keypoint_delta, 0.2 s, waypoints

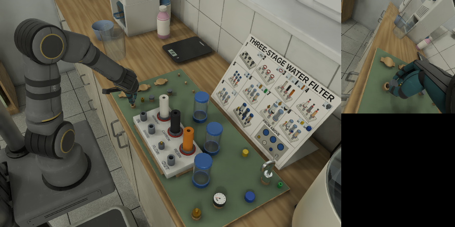R -159 760 808, 0 100 0, 5 0 100, 15, tips 13 25 104, 18 54 106, 3 52 105. Base. Camera 822, 0 72 69, 100 1 0

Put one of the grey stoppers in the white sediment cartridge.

R536406477497500516506500484t502511497i500491497m500498499 B501499500
